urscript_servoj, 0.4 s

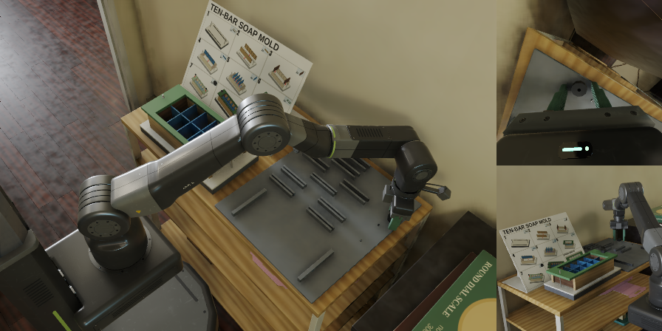R joints 32 67 35 0 79 -158, 639 -434 744, 0 0 -100, -80 -59 0, 47. Torso joints 291. Base. Camera -101 -710 1824, 41 47 -78, 75 -66 0
servoj([0.5540, 1.1620, 0.6038, 0.0037, 1.3718, -2.7626])
rq_move(146)
set_torso([0.291])
set_base([0.000, 0.000, 0.0000])

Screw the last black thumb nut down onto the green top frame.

servoj([0.5542, 1.1631, 0.6018, 0.0042, 1.3744, -2.7630])
rq_move(239)
set_base([0.000, 0.000, -0.0006])
